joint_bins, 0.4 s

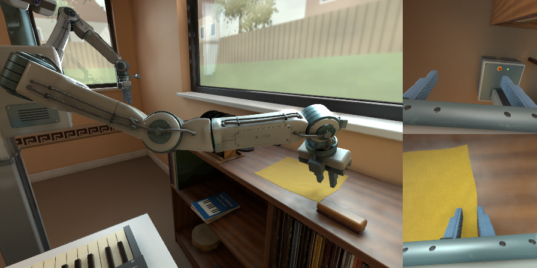R joints 58 42 31 39 -74 -41, 732 -721 43, 47 3 -88, 8 -100 1, 24. L joints -23 143 123 126 -43 29, 450 378 182, 0 0 -100, 0 -100 0, 110. Torso joints 692. Camera 165 -982 355, 49 82 -30, 85 -53 -3

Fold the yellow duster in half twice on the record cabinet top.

127 128 115 134 135 114 56 128 128 128 128 128 128 255 128
